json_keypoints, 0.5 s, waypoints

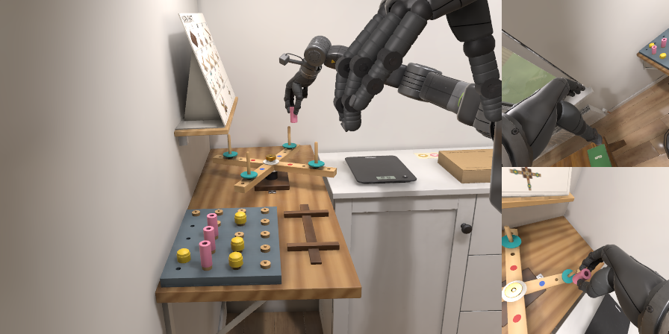R 463 -707 216, 8 5 -100, 43 -90 -1, 16, tips 15 32 124, 23 64 125, 6 63 125, -10 43 56, -22 42 51. L 364 328 443, 0 0 -100, -100 0 0, 96, tips 15 12 123, 21 -106 124, 4 -106 125, -13 -107 122, -28 -104 102. Base. Camera 472 685 526, 10 -93 -34, -100 -8 -5
{"right": {"points": [453.6, -712.4, 335.4, 454.9, -690.1, 216.1, 470.7, -722.9, 215.7], "thumb": [15.3, 32.0, 123.9], "index": [23.4, 63.6, 125.0], "middle": [5.7, 63.3, 124.7], "ring": [-10.4, 43.0, 55.7], "little": [-21.9, 41.6, 51.0]}, "left": {"points": [364.4, 327.2, 563.2, 306.5, 327.4, 443.2, 422.5, 327.6, 443.3], "thumb": [15.0, 12.0, 123.1], "index": [21.1, -105.6, 124.2], "middle": [4.0, -106.2, 125.3], "ring": [-12.6, -106.9, 121.5], "little": [-28.2, -104.4, 102.2]}, "base": [0.0, 0.0, 0.000]}

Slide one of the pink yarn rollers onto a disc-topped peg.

{"right": {"points": [470.6, -738.5, 331.2, 475.8, -724.3, 211.7, 484.8, -743.8, 211.7], "thumb": [15.3, 45.0, 119.9], "index": [22.4, 56.9, 123.1], "middle": [5.6, 56.6, 122.0], "ring": [-10.6, 43.4, 55.5], "little": [-21.2, 40.8, 51.7]}, "left": {"points": [365.3, 327.5, 563.1, 307.3, 327.6, 443.1, 423.3, 327.8, 443.0]}}
